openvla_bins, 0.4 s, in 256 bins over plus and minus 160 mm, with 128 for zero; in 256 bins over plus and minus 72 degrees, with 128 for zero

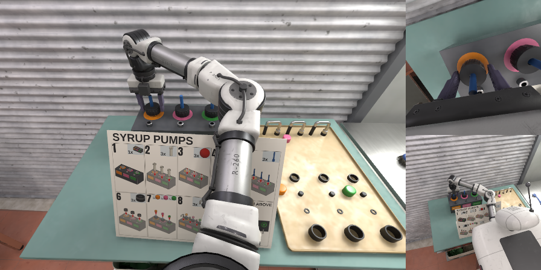R -186 -102 695, 0 72 69, 100 3 -4, 61. Base. Camera 566, 0 -72 -69

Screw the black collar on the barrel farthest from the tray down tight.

128 128 128 128 66 69 141 128 128 128
